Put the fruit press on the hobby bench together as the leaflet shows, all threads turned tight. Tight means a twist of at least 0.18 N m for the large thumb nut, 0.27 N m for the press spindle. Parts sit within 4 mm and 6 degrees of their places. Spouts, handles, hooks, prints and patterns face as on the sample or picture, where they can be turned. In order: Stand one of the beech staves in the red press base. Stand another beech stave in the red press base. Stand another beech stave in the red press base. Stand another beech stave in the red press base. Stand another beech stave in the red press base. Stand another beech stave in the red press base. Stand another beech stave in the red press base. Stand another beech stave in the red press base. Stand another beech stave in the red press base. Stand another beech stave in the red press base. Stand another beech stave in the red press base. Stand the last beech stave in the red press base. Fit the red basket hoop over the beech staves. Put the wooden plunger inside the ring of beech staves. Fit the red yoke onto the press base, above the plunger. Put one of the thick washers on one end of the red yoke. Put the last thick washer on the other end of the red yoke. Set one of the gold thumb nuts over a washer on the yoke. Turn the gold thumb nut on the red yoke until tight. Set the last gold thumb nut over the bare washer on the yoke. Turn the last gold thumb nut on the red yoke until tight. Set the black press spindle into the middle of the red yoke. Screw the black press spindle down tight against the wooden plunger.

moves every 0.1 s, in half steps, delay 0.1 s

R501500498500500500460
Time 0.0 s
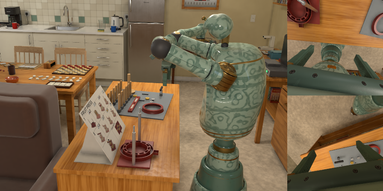C520 R601625786500600500477500403110e552577733 L535622652500600500524500597110e521561581

R500500500500500500460 L503500495
R500500500500500500460 L511498488
R501498498500500500477 L522498472
L534498455
L541498445
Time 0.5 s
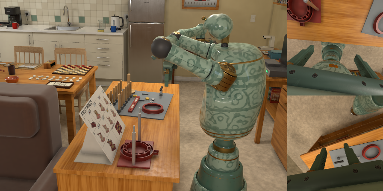C520 R601625786500600499477500403047e552577733 L538622648500600500524500597110e522560578

L543498442
L536500452
L525500468
L514498483
hold
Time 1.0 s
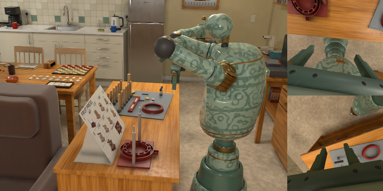C520 R601625786500600500477500403047e552577732 L546622637499600501524499597110e524558568

hold
L500500500
R502500501
R505498503501500498500
R513496506501502496500
R521492508500502490500e502522514
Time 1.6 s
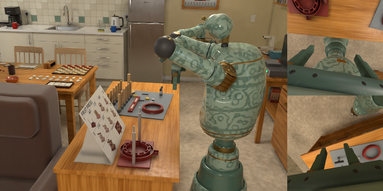C520 R602625786501600500477500403047e552577733 L547622636500600500524500597110e524558568

R529490511500504486500e501530516
R536486515501504481500e505532521
R542480517500506478500e507538525
R548474519501508474500e511548530
R554470521500508468500e516558536
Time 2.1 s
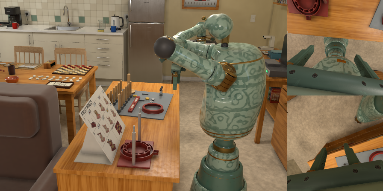C520 R609622789515599500474504404047e553584737 L546622636500600500524500597110e524558568

R557462520501508464500e521562537
R557452520503510458500e525566537
R557442520502512452500e531570536
R553434518502512448500e542574541
R545426517503512443500e551574543
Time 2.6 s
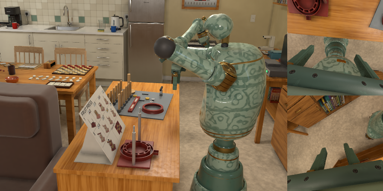C520 R625609795551586498468516407047e559600747 L547622636500600500524500597110e524558568

R533420516505514437500e557578540
R520414514504516432500e567574540
R504410512506516426500e577570540
R486412510506516421500e587564536
R471420507504516417500e594558534
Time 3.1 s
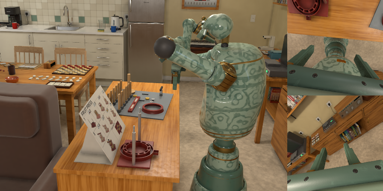C520 R629587799590542491473539412047e574618758 L547622636500600500524500597110e524558568

R460430501502520413500e597550532
R454444490496528414500e601542527
R451458476490538417500e602532522
R454470461482552424500e602526515
R452480447481570433500e600518511
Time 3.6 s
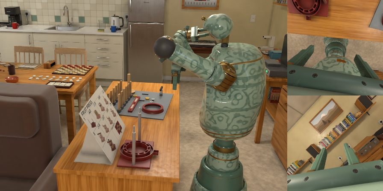C520 R618571796590469468487550415047e599630765 L546622636500600500524500597110e524558568

R439486430489588443500e594508509
R413498419503600451500e586500506
R371518412523606450500e576490507
R317556409547606443500e563482508
R279608418572602436500e549474510
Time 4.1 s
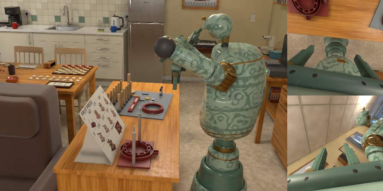C520 R593572777516443419453567443047e622632768 L547622636500600500524500597110e524558568

R278656444584590432500
R304682477589576435500
R338690508591566439500
R368684532593558441500e499460516
R406648539580544439500e485454519
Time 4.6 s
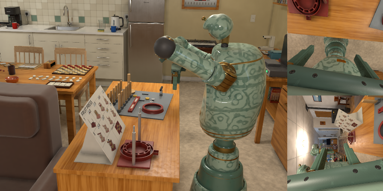C520 R544615769444524421492594534047e630624771 L547622636500600500524500597110e524558568

R452584530552532436500e476446520
R491528516522526437500e477442518
R519494508504528439500e482446515
R533480509495532441500e489446512
R541476511493534444500e493448510
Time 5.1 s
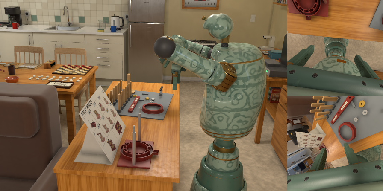C520 R538630774458575448551567554047e625611775 L547622636500600500524500597110e524558568

R545474517494536449500e500452507
R548476522496538453500e507456505
R552480527501538457500e513460502
R554486535506534463500e516466501
R553494542513528470500e520470499
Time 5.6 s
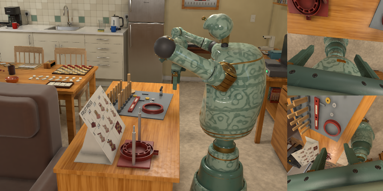C520 R550625780477587457589537528047e626598777 L547622636500600500524500597110e524558568

R554500552520520478500
R556504559525510481500
R557510562528502485500
R554510562528496488500e527484497
R551510560530490489500e522492496 Le499502502
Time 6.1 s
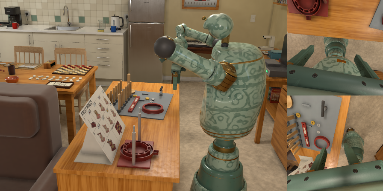C520 R564625795489597478596516521047e632591776 L547622636500600500524500597110e524558568

R547508555527488490500
R541504546521488491500
R538508536517490490500
R529504528515492493500
R519502518511494495500e510502500
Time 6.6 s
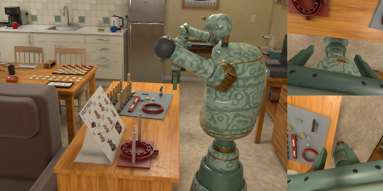C520 R575628807498600497595503532047e637589775 L547622636500600500524500597110e524558568

R510500510
hold
hold
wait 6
B500500501
B499499506
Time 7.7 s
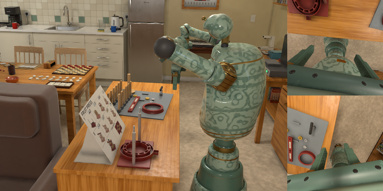C520 R577628809500600500594500534047e638589775 L547622636500600500524500597110e524558568

B498497514
B497495524
B496493534
B495491544
B494489552
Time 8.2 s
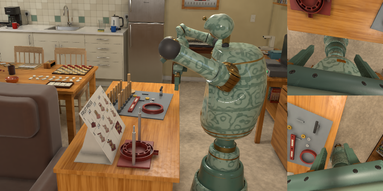C520 R568628808500600500592500540047e631589777 L548622633500600500517500598110e530558563

B493487560
B492485567
B491484573
B491484577
B491483580
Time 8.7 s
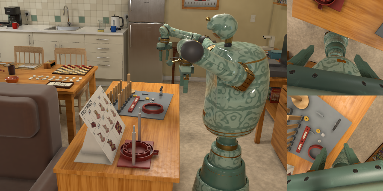C520 R536628798500600500580500559047e605589782 L556622623500600500495500600110e554558551

B490482583
B490482585
B490482585
B491482583
B491482580
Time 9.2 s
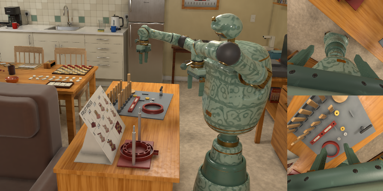C520 R499628774500600500559500581047e569589779 L569622613499600500466500594110e589558543

B491483577
B491485572
B492486566
B493487559
B494489552
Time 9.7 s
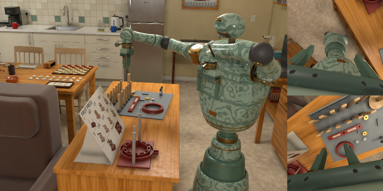C520 R472628744500600500535500594047e538589768 L584622608499600500442500581110e621558546

B495491543
B496493533
B497495524
B498497514
hold
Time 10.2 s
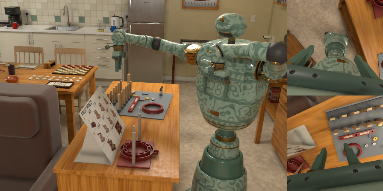C520 R462628725500600500521500598047e523589758 L591622606499600500431500572110e637558551

hold
hold
hold
R500502500 L500502500
R500512500e500504500 L500512500e503494507
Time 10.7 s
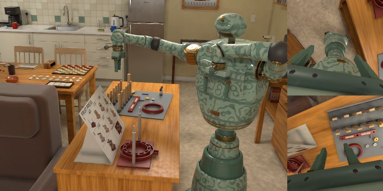C520 R461628724500600500521500598047e522589758 L592622606499600500430500571110e638558551

R500528500e503510500 L500528500e505496511
R502544501501500498500e503520500 L500542500e503510510
R500554500e504520501 L498552499e497522505
R500558500e507514500 L500556497501500498500e493526503
R502554501e507512500 L501552498e494528501
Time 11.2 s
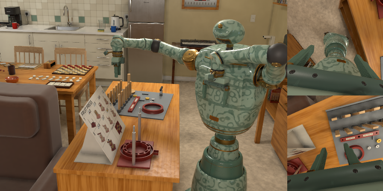C520 R461638723500600501521499598047e523593758 L591633606500600500430500571110e638560553

R502546501e507512497 L502546501e494528501
R500542500e506512495 L502542501e494528501
R502544501e507508493 L502542501e494528501
R502544501e509504491 L502542501e494528501
R503534502e508498489 L502536501499500502500e498524503
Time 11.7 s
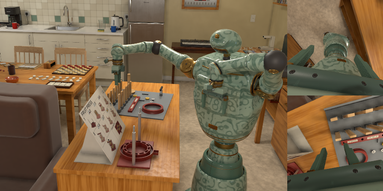C520 R461651724500600501520499598047e524596756 L592645606500600500430500571110e636567553

R503520502497500500500e509490487 L502522501e505514506
R503506502e510482490 L503506502e507500507
hold
hold
hold
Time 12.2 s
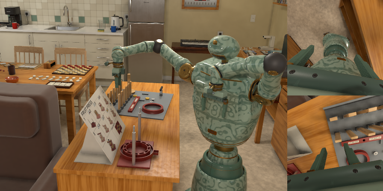C520 R461654724500600500520500598047e527593754 L592649606500600500430500571110e637570555

hold
R500508503
R502518504
R504534508
R506546509
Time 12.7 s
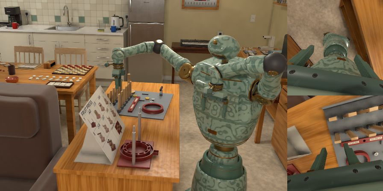C520 R461657724500600500520500598047e526594754 L592649606500600500430500571110e637570555

R506552509
R504552508502502501500
R503552507
R500550503
R500540500
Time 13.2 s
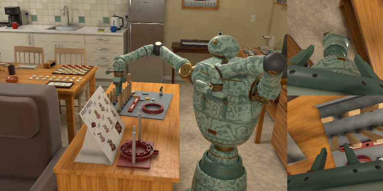C520 R462671727500600500521500598047e526598756 L592649606500600500430500571110e637570555

R501528498
R503514500500500500500
hold
hold
hold
hold
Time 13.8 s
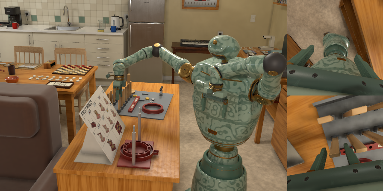C520 R462676726500600500521500598047e525600755 L592649606500600500430500571110e637570555

R500498500500500500460
R500498500500500500460
R500500500500500500460
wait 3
R502498501500500500476
hold
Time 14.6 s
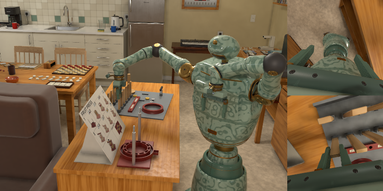C520 R462676726500600500521500598023e525600755 L592649606500600500430500571110e637570555

Re500506503
Re501520508
Re504530512
R500498500e504536512
R500498497e500538510
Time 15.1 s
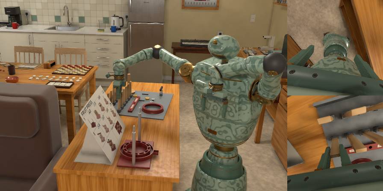C520 R462676727500600500521500598023e525603757 L592649606500600500430500571110e637570555

Re503534510
Re498534506
R500498500e501532506
Re498532503
R500498500e502526504
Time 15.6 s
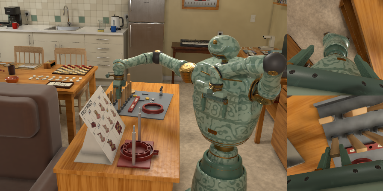C520 R462676727500600500522500598023e525612759 L592649606500600500430500571110e636570555

R500496500502500501500e500526503
Re499530502
Re499530502
R499498502e502522501
R499492502e500516500
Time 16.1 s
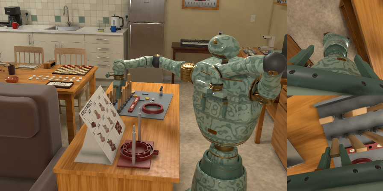C520 R462676726500600500522500598023e526620760 L592649606500600500430500571110e636570555

R499484502
R500466500499498502500
R502444501
R505430489502496501500
R510430468502492501500
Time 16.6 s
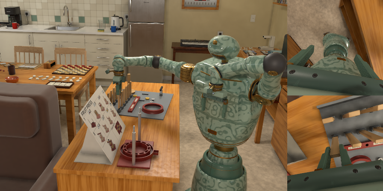C520 R462667727500600500521500598023e525621760 L592649606500600500430500571110e637570555

R517442441500486500500
R525462415500476500500
R530482394501466498500
R533496384501460498500
R534506378498458499500
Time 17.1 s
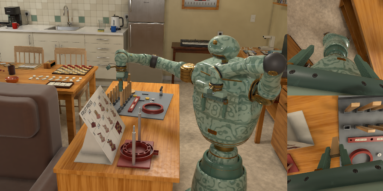C520 R468657707500600501500499600023e520619755 L592649606500600500430500571110e637570555

R533510376498458499500
R533510376498458499500
R531510375500456500500e444502429
R528508376499456502500e447496419
R524502375497458500500e450494411
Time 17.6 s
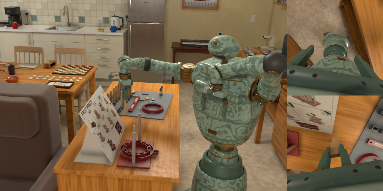C520 R476660675500600501462499593023e506620740 L592649606500600500430500571110e637570555

R524500375498458499500
R522496374500458500500
R522492374499458502500
R521488376499458502500
R520482377499458502500
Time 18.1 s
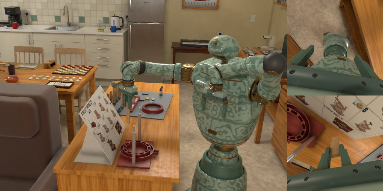C520 R482659642500600501431499572023e495618713 L592649606500600500430500571110e637570555

R520476377499458502500
R523476377497456500500
R523478377498456499500
R523484377500458500500
R522494374499458502500
